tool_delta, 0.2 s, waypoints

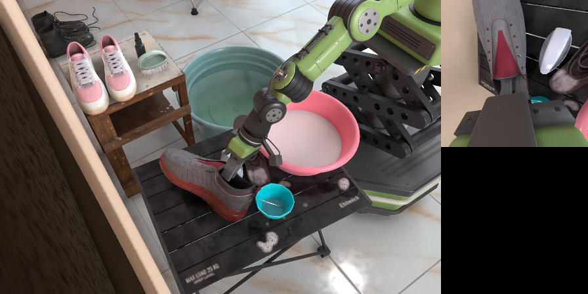R -10 795 514, -43 87 -24, 54 46 71, 10. Camera 1279, -3 80 60, 100 4 0

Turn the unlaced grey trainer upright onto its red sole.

R498491505507502505501
